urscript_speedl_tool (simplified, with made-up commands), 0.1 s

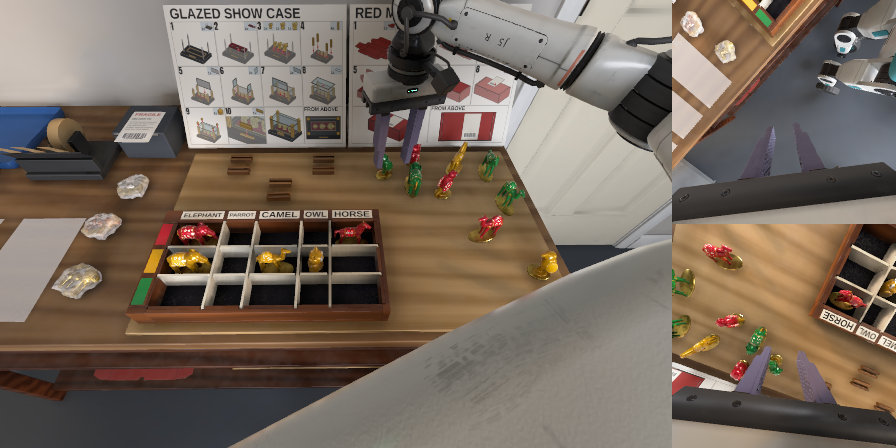R 109 411 476, -1 100 -1, -96 -1 -26, 46. L -455 278 -2, 0 100 0, 80 0 -60, 32. Base. Head -25 53. Camera 519, 0 80 61, 100 0 0

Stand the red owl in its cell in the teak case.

right: speedl(in_tool([-0.167, -0.147, 0.000, 0.02, 0.03, 1.32]), a=5)
right: rq_move(163)
left: speedl(in_tool([0.000, 0.000, 0.000, 0.00, 0.00, 0.00]), a=5)
left: rq_move(190)
set_base([0.000, 0.000, 0.00])
set_head([0.00, 0.00])
